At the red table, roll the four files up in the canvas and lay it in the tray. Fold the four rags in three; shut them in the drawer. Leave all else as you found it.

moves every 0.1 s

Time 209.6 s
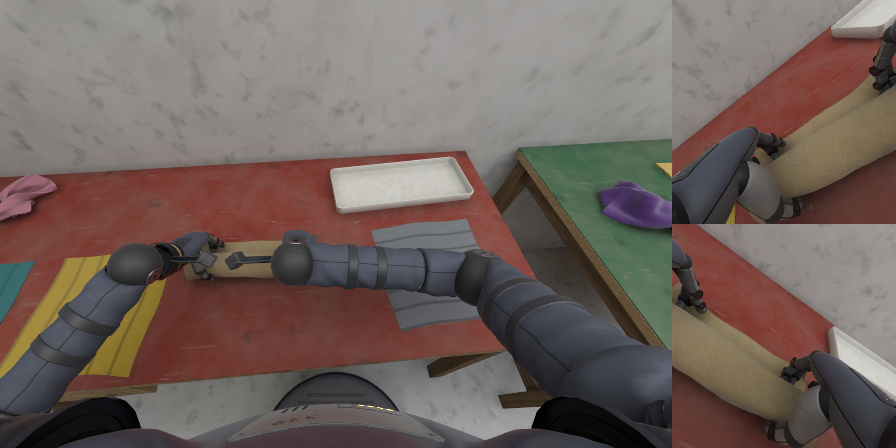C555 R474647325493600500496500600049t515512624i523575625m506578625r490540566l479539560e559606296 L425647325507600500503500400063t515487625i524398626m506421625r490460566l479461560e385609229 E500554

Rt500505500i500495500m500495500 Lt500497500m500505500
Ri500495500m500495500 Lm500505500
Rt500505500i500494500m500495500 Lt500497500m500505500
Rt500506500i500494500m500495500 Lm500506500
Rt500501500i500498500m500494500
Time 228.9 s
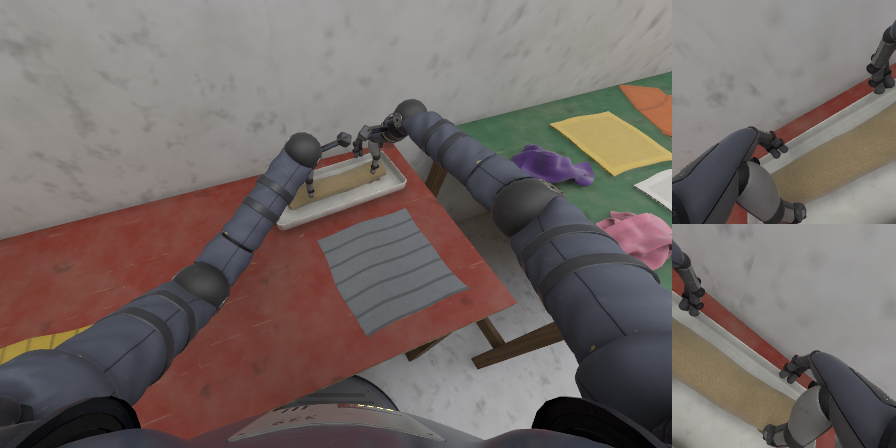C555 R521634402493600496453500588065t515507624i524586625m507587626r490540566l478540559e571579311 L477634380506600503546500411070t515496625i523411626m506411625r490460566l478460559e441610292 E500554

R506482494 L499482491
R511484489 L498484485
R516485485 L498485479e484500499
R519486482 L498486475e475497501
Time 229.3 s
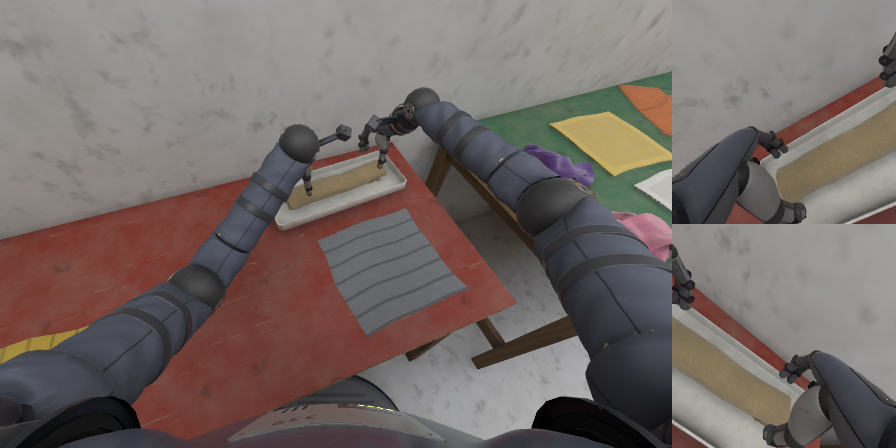C555 R525626397494600497453500589065t515507624i524586625m507587626r490540566l478540559e580578309 L477626374506600504546500411070t515496625i523411626m506411625r490460566l478460559e438611292 E500554

R518488483 L497488476e476496501
R515491486 L497491479e480495501
R510493490 L498493485e485495502
R507496493 L499496490e490496502
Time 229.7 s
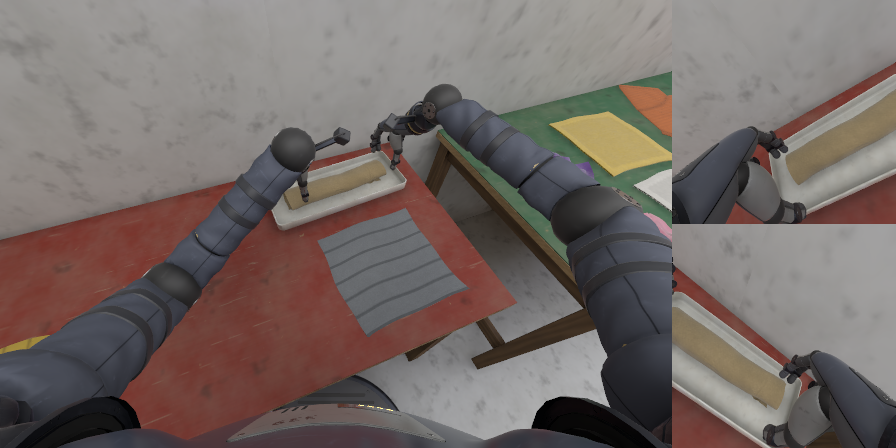C555 R532621391493600497453500588065t515507624i524586625m507587626r490540566l478540559e591577305 L476621365506600504546501411070t515496625i523411626m506411625r490460566l478460559e429609293 E500554

L499499495
R501500499
hold
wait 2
Rt500498500i499503500m499494498
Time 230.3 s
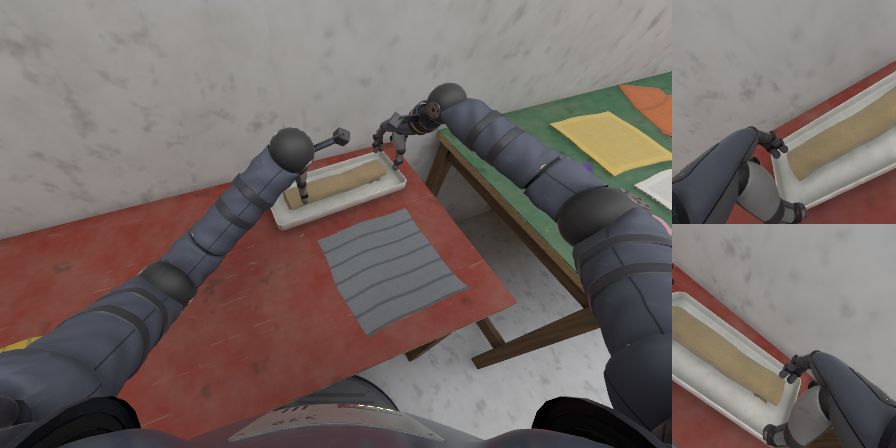C555 R533620390493600496453500588065t515507624i524586625m507587626r490540566l478540559e592577304 L475621363506600503546500411070t515496625i523411626m506411625r490460566l478460559e428608293 E500554

Rt500492501i496509501m498478490
Rt500486500i494515500m499464472
Rt500484499i493513499m500465460
Rt500489498i495509498m503480462
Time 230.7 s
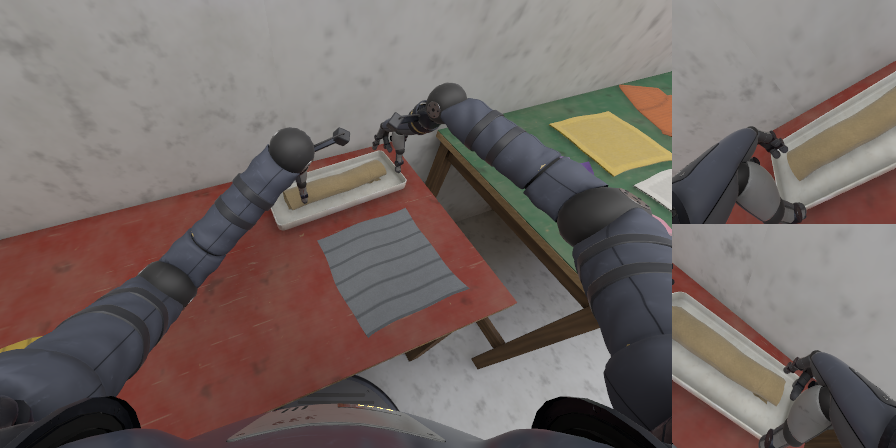C555 R533620390493600496453500588068t515493625i518601625m505551598r490540566l478540559e592577304 L475621363506600503546500411070t515496625i523411626m506411625r490460566l478460559e428608293 E500554

Rm502493477
Rm500499491
Rm500500496
hold
Lt500502500i499498500m500505499
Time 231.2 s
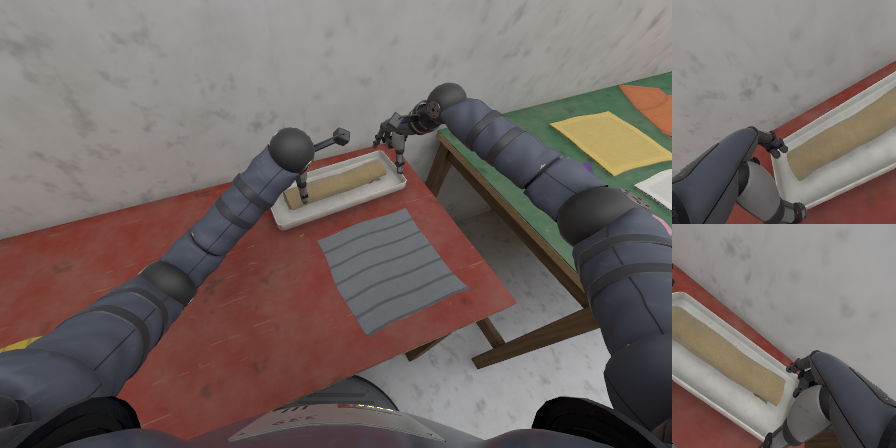C555 R533620390493600496453500588071t515488623i515603624m506544574r490540566l478540559e592577304 L475621363506600503546500411070t515496625i523411626m506411625r490460566l478460559e428608293 E500554

Lt500507500i497492500m499522491
Lt500512499i494487499m499541469
Lt500514498i494487498m500538455
Li495492498m501521461
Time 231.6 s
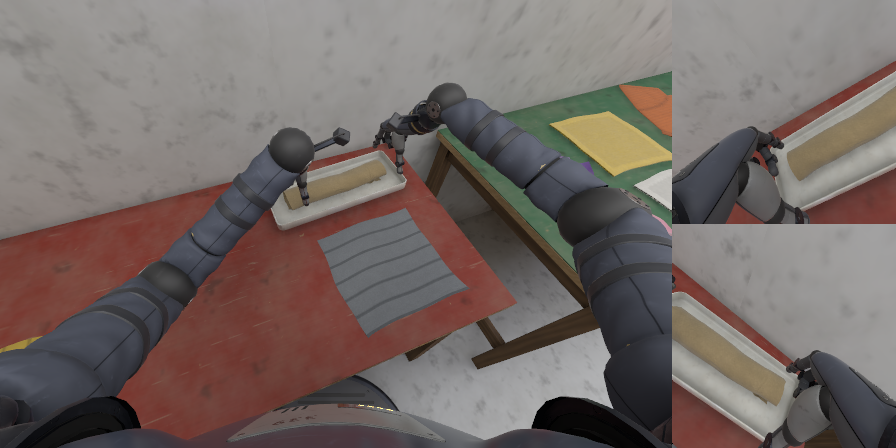C555 R533620390493600496453500588071t515488623i515603624m506544574r490540566l478540559e592577304 L475621363506600503546500411068t515507624i518397625m505451596r490460566l478460559e428608293 E500554

hold
Lt500502500m500501493
hold
hold
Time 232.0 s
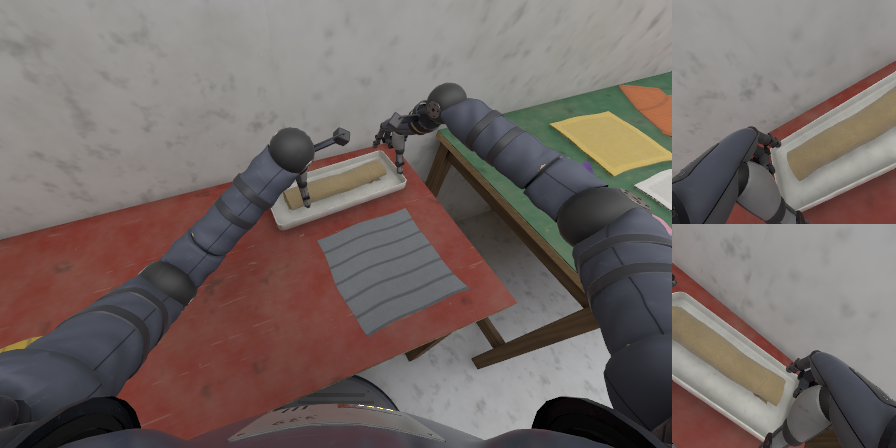C555 R533620390493600496453500588071t515488623i515603624m506544574r490540566l478540559e592577304 L475621363506600503546500411072t515512623i515394624m506456575r490460566l478460559e428608293 E500554

R501502497t500506501i499493501 L502502497t500488502i499506502
R503503493t500511501i499488501 L504503494i500512502
R506505488501500499500t500513501i500489500e513501492 L507504489500501501500t500488501
R508506484t500513500e517500490 L510506485500502501500t500490500i500511500
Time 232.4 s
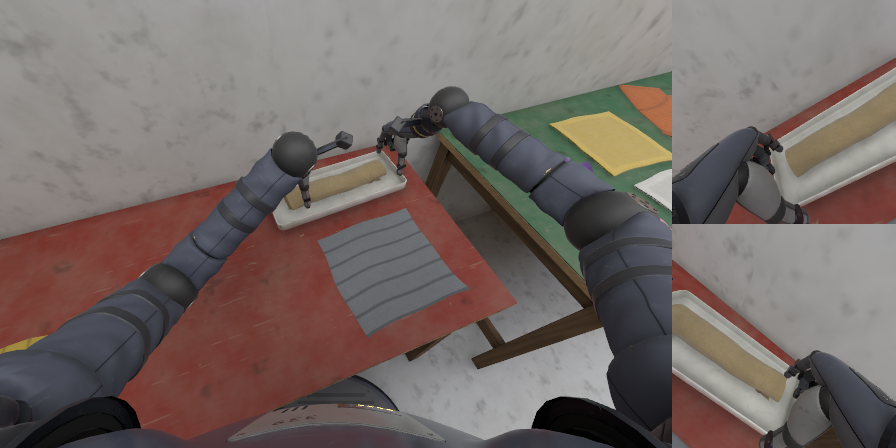C555 R534621387494600497453500588054t515498624i515591626m506544574r490540566l478540559e595577302 L477622361506600503546500411055t515501625i515405626m506456575r490460566l478460559e429609292 E500554

R510508479501501499500t500512500i500493499 L512508481500502501500t500491499i500510499
R512509476t500512500i500488500 L513509478500502501500t500490500i500510500
R513509475500501499500t500512500i500487500 L515509476499502501500t500489500i500511500
R513510474501502499500t500501500i500499500 L515510475499503502500t500494500
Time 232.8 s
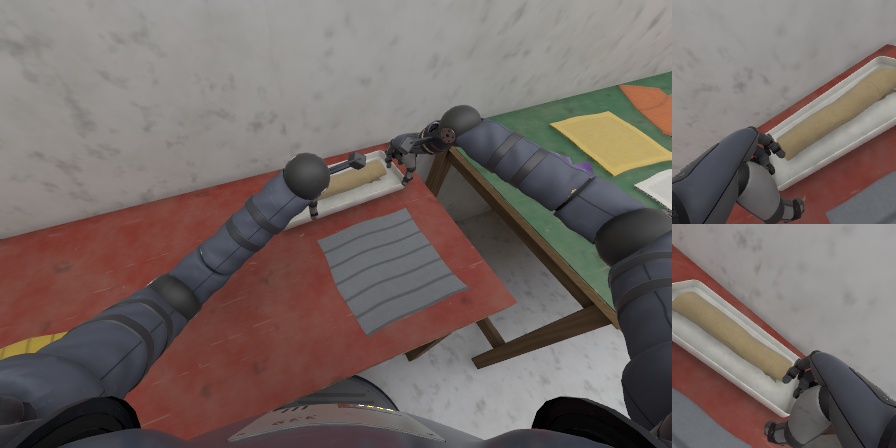C555 R539625378495600498455500589034t515513624i515580625m506544574r490540566l478540559e604579296 L483625352504600503543501410037t515489625i515417626m506456575r490460566l478460559e430613288 E500554

R513510473t501506499i501494499m500500499r500500499l501500500 L515510476t500496500i500506500m500500499
R513510473500501499500t500501500i500496500m500499500r500500501l501499501 L516510476500502501500t500501500
R513510474500501499500t500503500 L515509475500503501500t500498500i500504500
R512510474501501499500i499500500m500500501r500500501 L515510476499503502500t500497500e505505493
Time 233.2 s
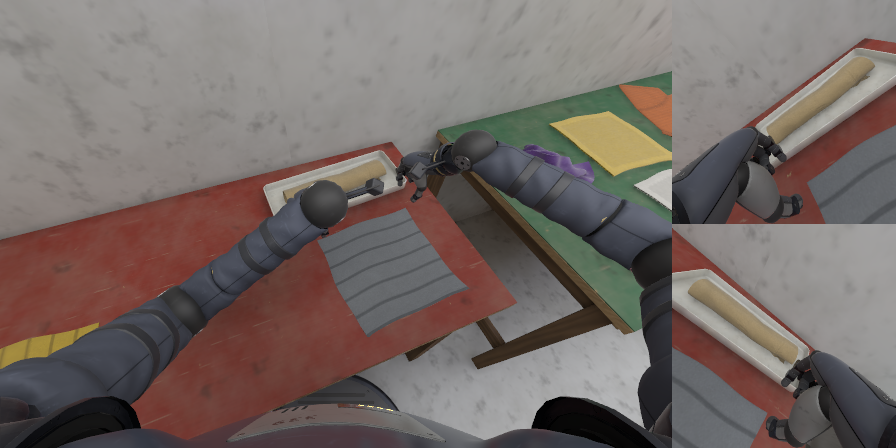C555 R545629366497600500457499590028t515516624i515575625m506543574r490540566l479539560e613580286 L489629341502600503539502408031t515486625i515424626m506457574r490460566l478460559e433617284 E500554

R512509474501501499500t501510499i501491499m500500499r500500498l500500499 L515510476499502502500t500495500e506505494
R512510475500501499500t500503500i500499500m500500501r500500499l500501500 L515510477499502501500t500493499i500507499e507506493
R511511478500501499500t500506499i500494499m500500499l500500499 L513510479500502501500t501486497i501515497m500500497r500500497l501500498
R509512482t499497501i499504501m500500501r500500501l500500501 L510512483500502501500t500500499i500499500m500500501r500500501l501501501
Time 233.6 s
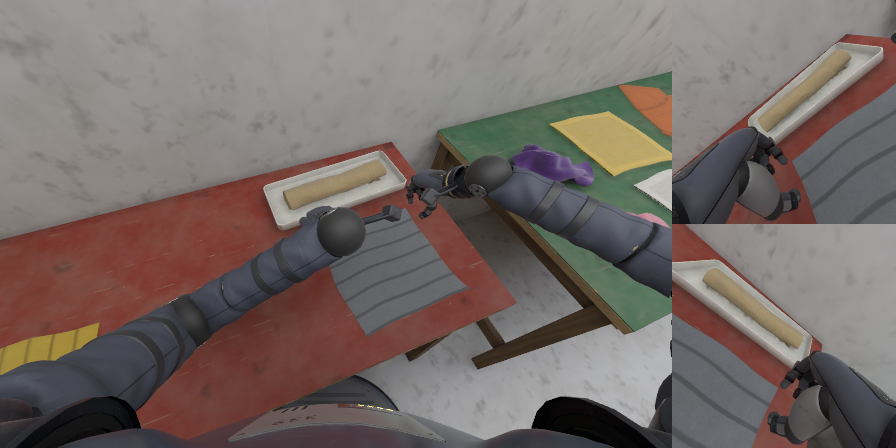C555 R550633356498600501458498591021t515522624i515571625m506543574r490540565l479539559e620580278 L496633331500600502536502407018t515477624i516432625m506457573r490460565l478460559e436619281 E500554

R507513487500500499500 L507513488t500504501m500500501r500500501
R504513491 L505513491
R502514494t500499500i500501500 L503514494
R502516496 L502515496
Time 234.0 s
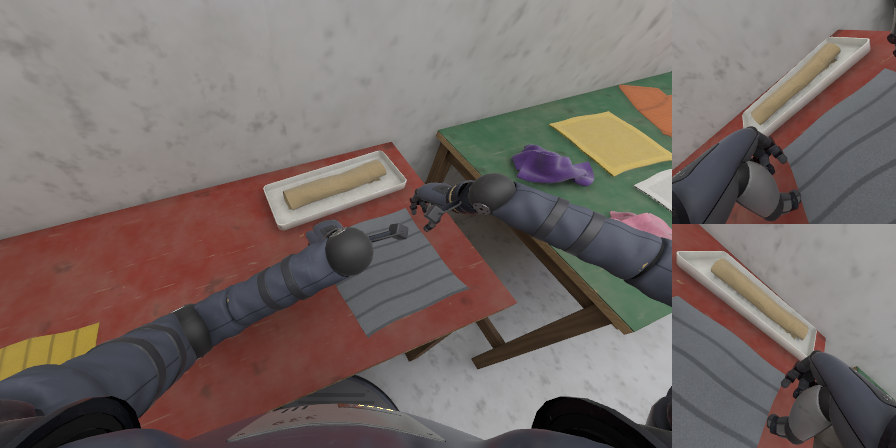C555 R553638351499600501458499591025t515519625i515574626m506543574r490540566l478539560e622581274 L498638326500600502535502407025t515481625i515426625m506457574r490460566l479461560e436621278 E500554

R502516498 L501516497
R500515498 L500516498
R500513498 L500513499
R500510499 L500510499
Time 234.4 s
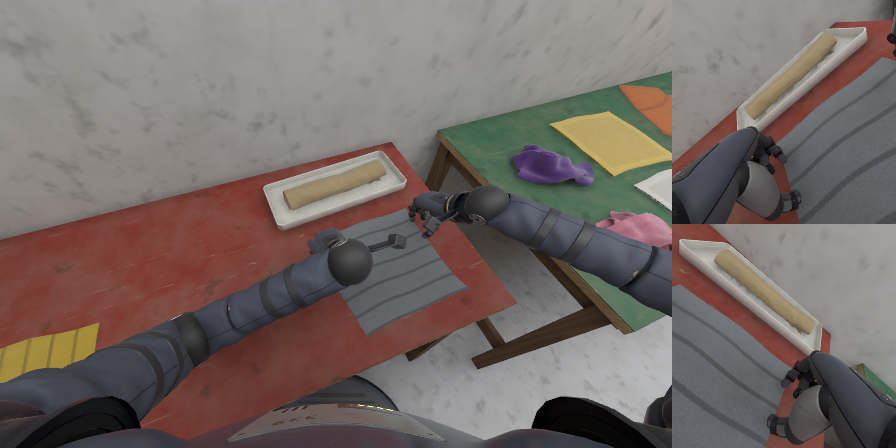C555 R553644350499600501458498591025t515519625i515574626m506543574r490540566l478539560e622583273 L499645325500600502535502407025t515481625i515426625m506457574r490460566l479461560e436623275 E500554

R500506499 L500506499
hold
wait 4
L499500500
R500501500
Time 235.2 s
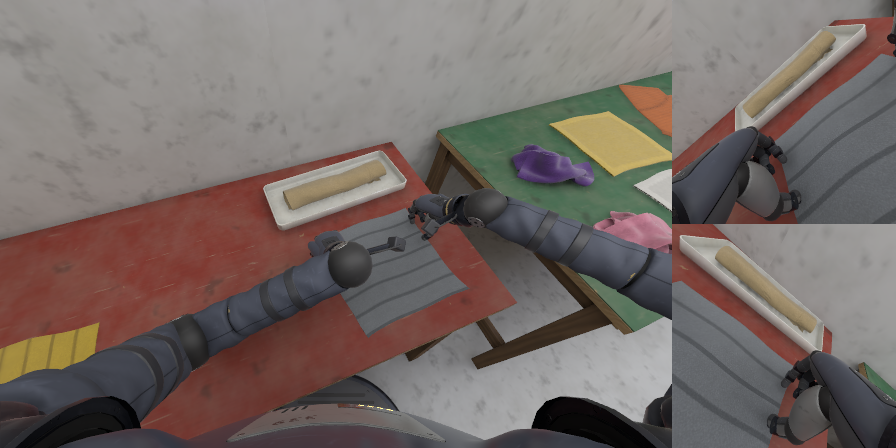C555 R553646350499600501458499591025t515519625i515574626m506543574r490540566l478539560e621584272 L498646325500600502535502407025t515481625i515426625m506457574r490460566l479461560e435623274 E500554

hold
hold
R500503500 L500503500
R499505500 L499505499
R499506500 L498506499
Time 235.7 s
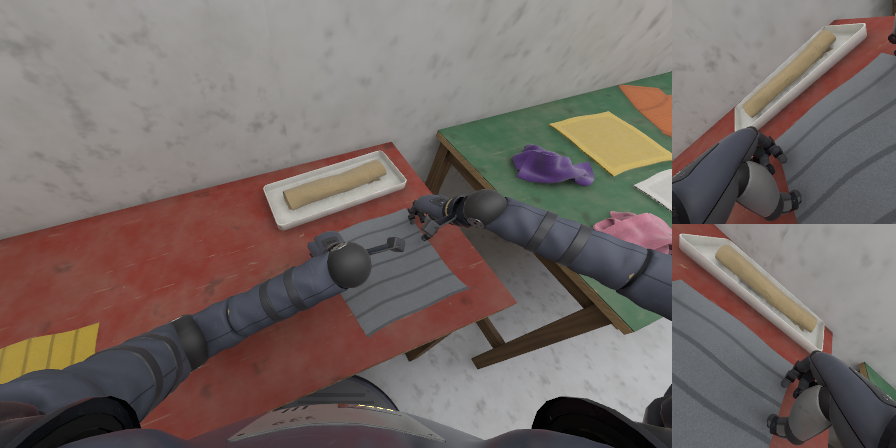C555 R553647350499600501458499591025t515519625i515574626m506543574r490540566l478539560e621584272 L498647325500600502535502406025t515481625i515426625m506457574r490460566l479461560e435623274 E500554

R499505500 L498505499
R499504500 L499504499
hold
R500501500 L500501500
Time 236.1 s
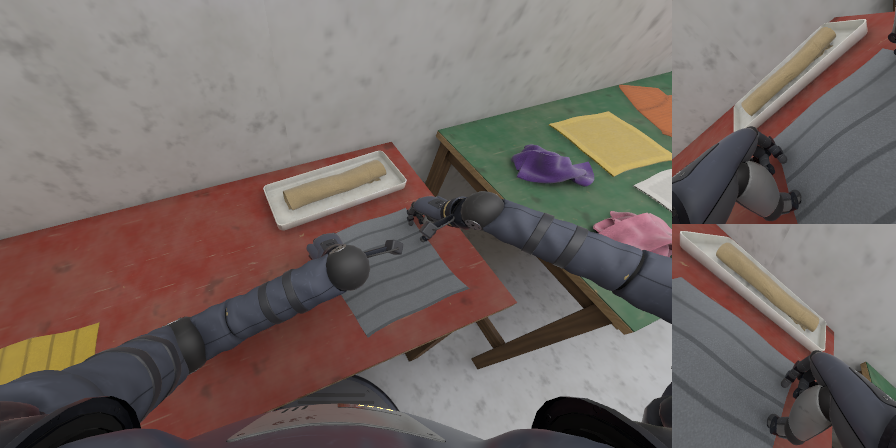C555 R553648350499600501458499591025t515519625i515574626m506543574r490540566l478539560e621585273 L498648325500600502535502406025t515481625i515426625m506457574r490460566l479461560e434624273 E500554

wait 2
R500502500 L500502500
R500504500 L500504500
R500505500 L500505500
R500506500 L500506500
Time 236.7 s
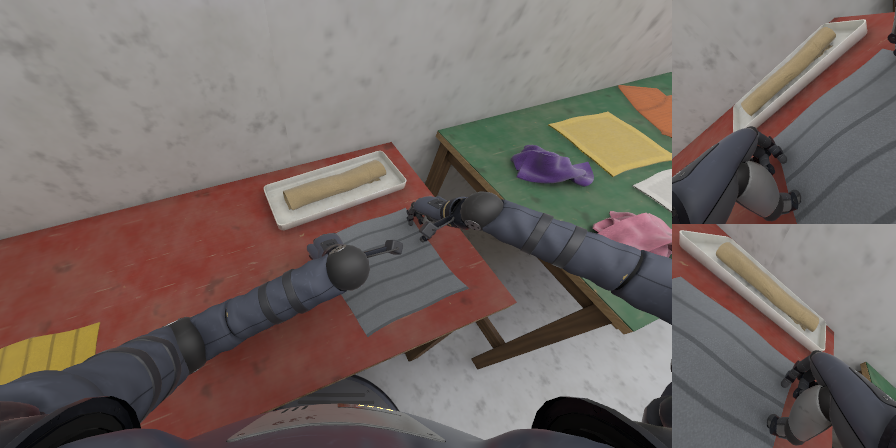C555 R553648351499600501458498591025t515519624i515574626m506543574r490540566l478539560e621585273 L498648325500600502535502406025t515481625i515426625m506457574r490460566l479461560e434624274 E500554

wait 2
Rt501501500 Lt501500500
hold
Li499500500
hold
Rt501505500i500495500 Lt501496500i500504500
R501505500i500494500 Lt501495500i500505500
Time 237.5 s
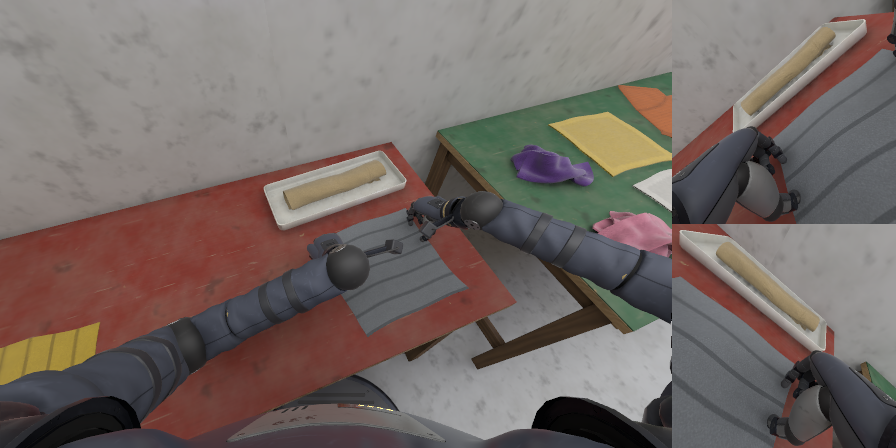C555 R553648351499600501458499591024t515519624i515572626m506543574r490540566l478539560e620585273 L498648325500600502535502406024t514480624i515427626m506457574r490460566l479461560e434624274 E500554

L499505501500500501500i500505500
R500505500t500505500i500494500 L499505501i500506500
R500504500t500505500i500494500 Lt500496500i500506500
Rt500505500i500494500 Lt500496500i500506500
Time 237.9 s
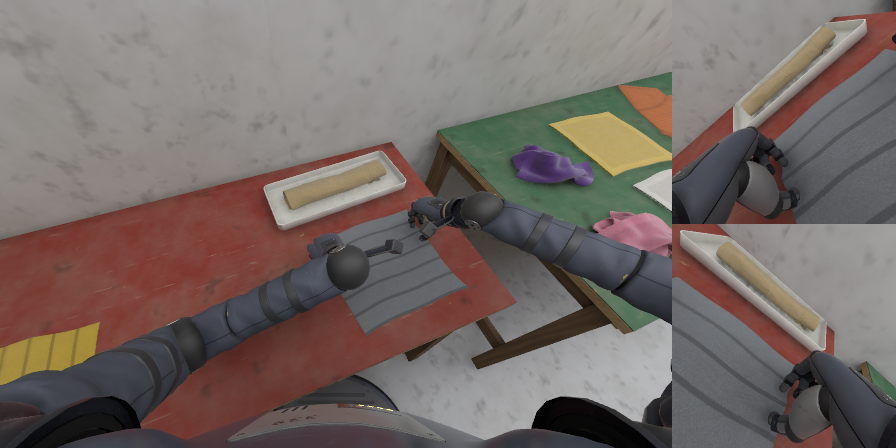C555 R553648350499600501458499591016t515523625i515565626m506543574r490540566l478539560e621585273 L498648325500600502535502406018t515477624i515432626m506457574r490460566l479461560e434624274 E500554

Rt500505500i500494500 Lt500495500i500506500
Rt501506500i501494500 Li500507500
R500505501i501493500 Lt501495500i501507500
Rt500506500i501493500 Lt501495500i501508499
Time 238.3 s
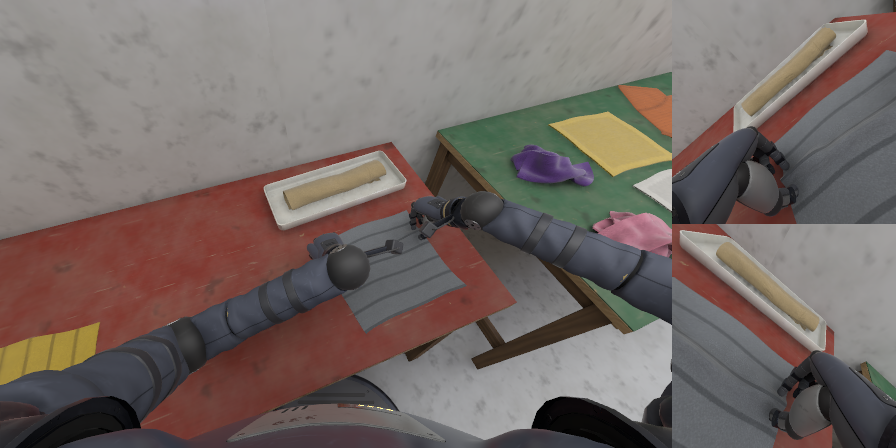C555 R553648350499600501458499591009t515527625i516558626m506543574r490540566l478539560e621585273 L498648326499600503535503407010t515473624i515438626m506457574r490460566l479461560e434624274 E500554

Rt500506500i501493500 Lt500495500i501508499
Rt500507499i501493499 Lt500495500i501507500
Rt500507499i501493498 Lt500495500i500505500
Rt501507499i501494498 Lt501494500i501506500
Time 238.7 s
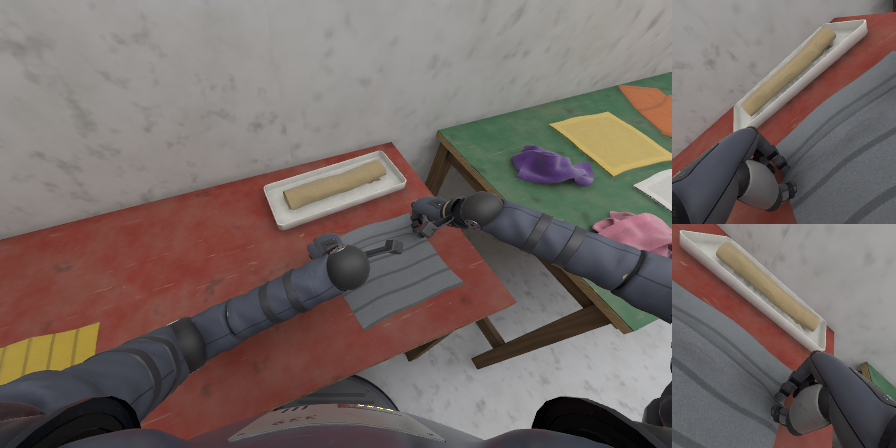C555 R553648350499600501458499591000t515533624i517550625m506543574r490540566l478539560e620585273 L498648326500600502535502406002t515468625i516445626m506457574r490460566l479461560e434624274 E500554

R500504500t500505500 Lt500494500i501507499
Rt500501500 Lt500494500
Lt501494500i501505499
R500505500 Lt501492498i501507498
Lt503477491i504521490m500500498r500500498l500500498
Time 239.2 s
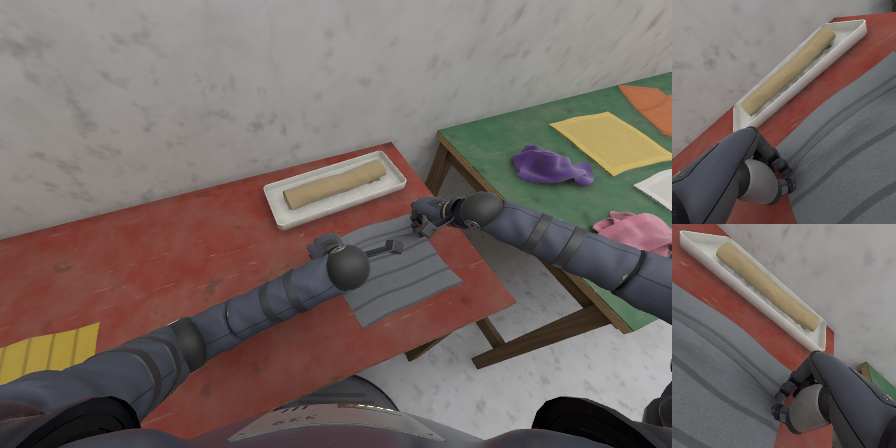C555 R553648350499600501458498591000t514533624i517549625m506543574r490540566l478539560e621585273 L498648325500600502535502406000t515464625i517449625m506457574r490460566l479461560e434624274 E500554

R501505500t501509498i500495498m500500499r500500499l500500499 L499505500t505465482i507534480m500500497r500500497l500500497
Rt503523492i503482491m500500497r500500497l501500497 Lt505461479i508537476l501500497
Rt505535484i507470482 Lm500500497r500500497l501499497
Rt505537481i507467479m500500497r500500497l501501497 Lm500500497r500500497
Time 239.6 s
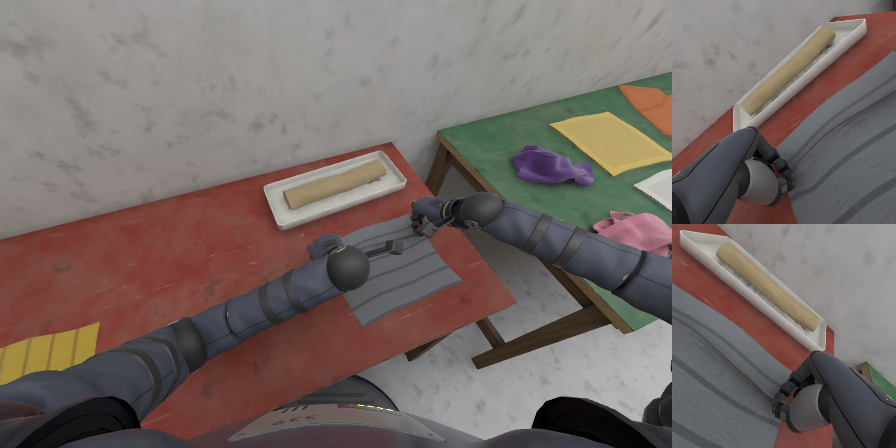C555 R553648350499600501458498591000t515536624i517549625m506543572r490540564l479539557e621585273 L498648325500600502535502406000t515462624i517450625m506457570r490460563l479461556e434624273 E500554

Rm500500497r500500497l501500497 L499505501t505463480m500500497r500500497l500500498
Rm500500497l501500498 Lm501500497r500500497l500500498
Ri507466479m500500497r500500497l500500498 Lm501500497l500500498
R500505500m500500497r500500497l500500498 Lm500500497r500499497l500499498
Rt505536481m500500497l500500498 Lm500500497l500499498
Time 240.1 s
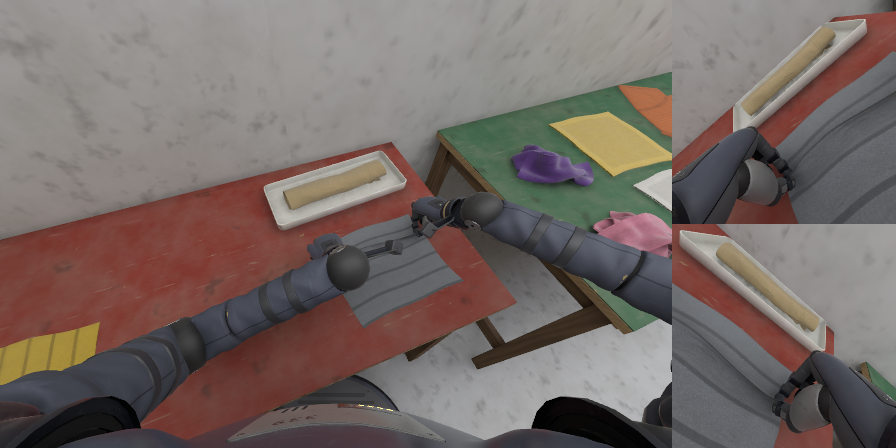C555 R553648351499600502458498591000t515536624i517548625m506543568r490540560l479539554e621585273 L498648325500600502535502406000t515462624i517450625m507456566r491460559l479460553e434624273 E500554

Rt505537481i507466478m500500497r500501497l500501498
Rt505539480m500500497l500501498 L499506501m500499498r499499498l500499499
Rm500501498 Ll500499499
Ri507465477m500501498r500501499l500501499 Lm500499499
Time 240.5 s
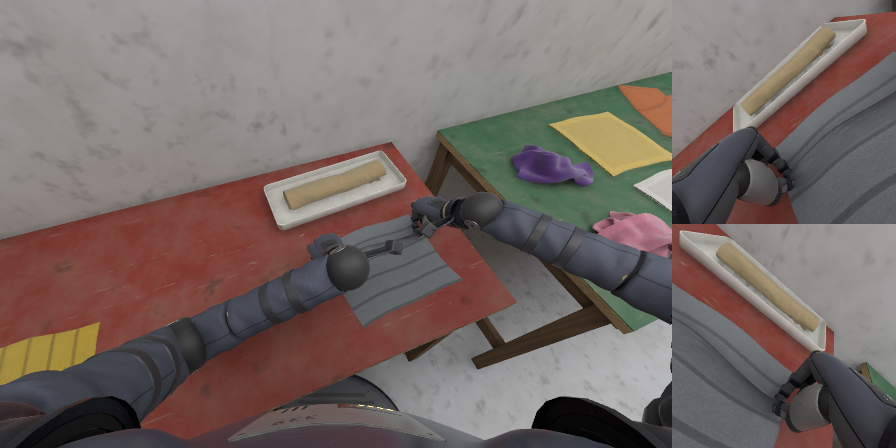C555 R553648351499600502458498591000t515537624i517548625m506544564r490541557l478541552e621585273 L498648325500600502535502406000t515462624i517450625m506455563r490459556l478459551e434624274 E500554

Rm500501499 L499505500r500498499
Rm500501499r500502499l500501499
hold
hold
L500506501
hold
L499505500
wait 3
L500504501
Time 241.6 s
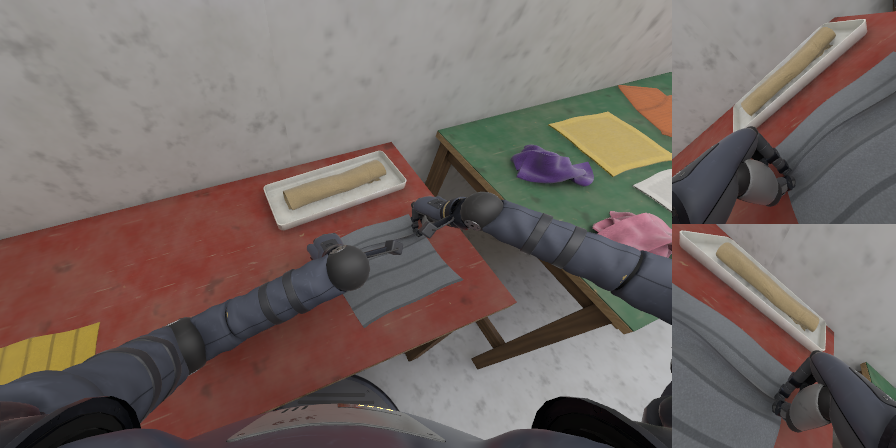C555 R553648351499600502458498591000t515537624i517548625m506545563r490543556l478542551e621585273 L498648325500600502535502406000t515462624i517450625m507455563r490457556l478459551e434624273 E500554

R501501500e500497499 L500500501e499495499
R501495500e500491499 L499494500e499489499
R500487500e500484500 L500487500e499484499
R499480499e500480500 L500480499e500481500
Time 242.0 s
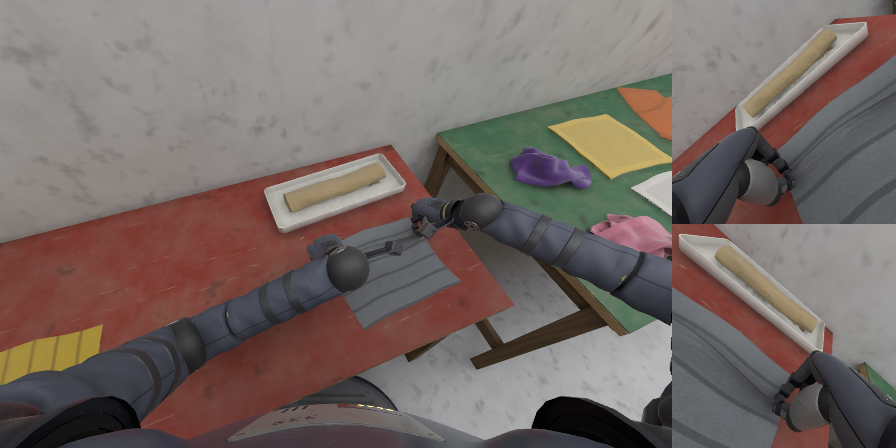C555 R553649350499600501458499591000t515537624i517548625m506545563r490543556l478542551e620585272 L498649325499600502535502406000t515462624i517450625m507455563r490457556l478459551e434624273 E500554

R500475499e501478500 L500476499e501479501
R500476500e501478500 L500476500e501479501
R500479500e500479500 L500479501e500479501
R500481500e500480500 L500481500e500479500
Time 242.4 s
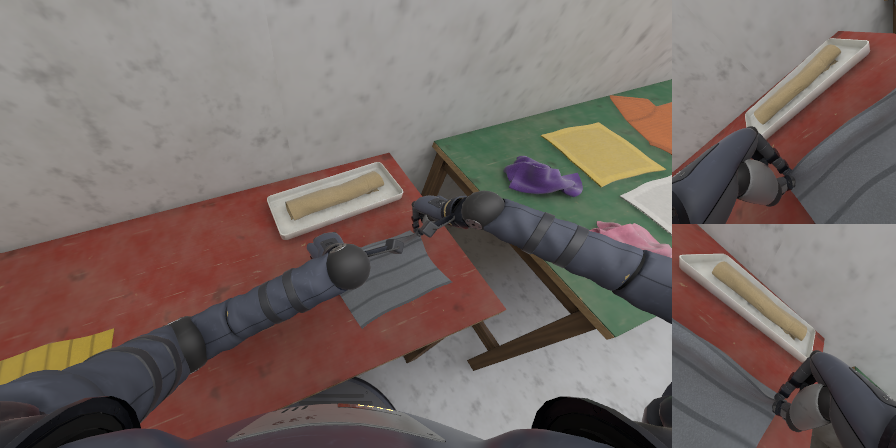C555 R553647350499600501458499591000t515537624i517548625m506545563r490543556l478542551e621585272 L498647325499600502535502406000t515462624i517450625m507455563r490457556l478459551e434624273 E500554

R500481500e500480500 L499481500e500480499
R500480500e500480500 L500480500e500480500
R500482500e500480500 L500481500e500480500
R500482500e500480500 L500482500e500480500
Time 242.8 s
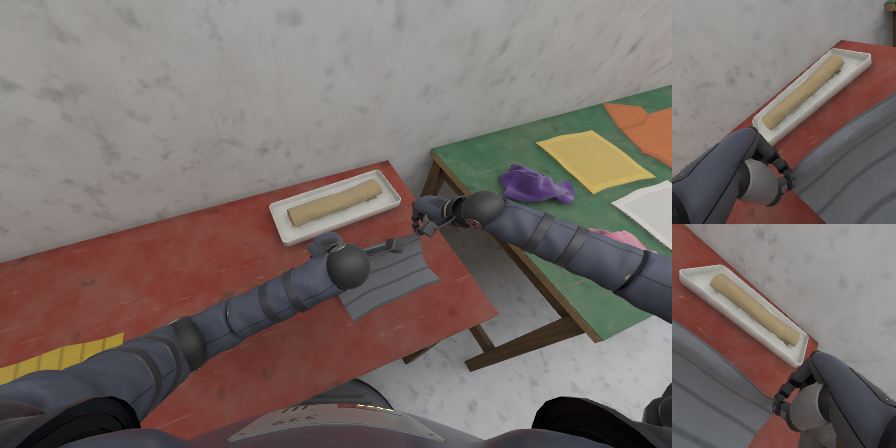C555 R553647350499600501458499591000t515537624i517548625m506545563r490543556l478542551e621585272 L498647325499600502535502406000t515462624i517450625m507455563r490457556l478459551e435624273 E500554

R500482500e500480500 L500483500e499480499
R500481500e500480500 L500482499e499479500
R500481500e500480500 L499481499e499479500
R499481500e500480500 L499480500e500480500
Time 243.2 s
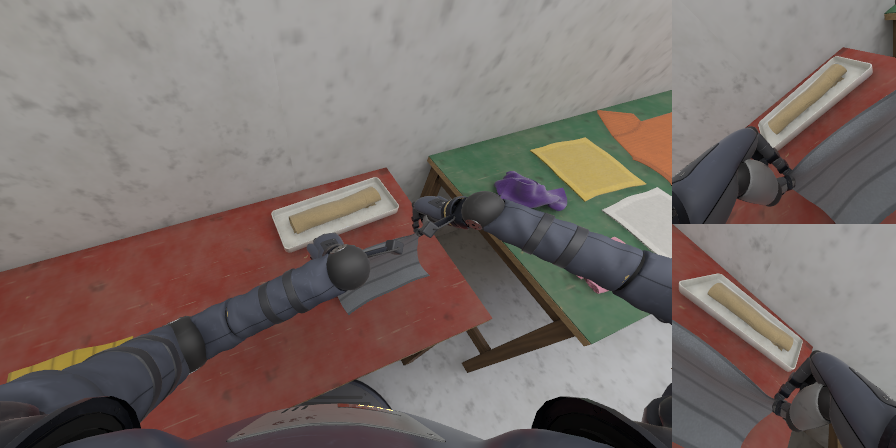C555 R553648350499600501458498591000t515537624i517548625m506545563r490543556l478542551e621585272 L498648325499600502535502406000t515462624i517450625m507455563r490457556l478459551e434624273 E500554

R500482500e500480500 L500481500e500480499
R500480500e500479500 L500480500e501479500
R500480500e500479500 L500480500e500479500
R500480500e500479500 L500480500e500479500
